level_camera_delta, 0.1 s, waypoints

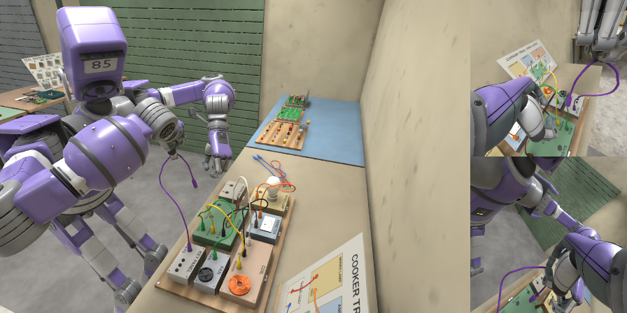R -163 375 652, 14 96 25, -15 -23 96, 0, tips 18 39 107, 20 52 108, 7 45 63, -10 43 57. L -78 467 686, -31 94 -17, -46 1 89, 14, tips 17 -27 106, 17 -67 108, 6 -44 74, -10 -41 66. Base. Camera 694, 0 50 86, 100 -1 0

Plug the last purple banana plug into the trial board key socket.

R500500499500500500501t501507496i501494496m500499500r500500499 L493498488502509493501t500500500i501500500m500501499r500500500 B500500500
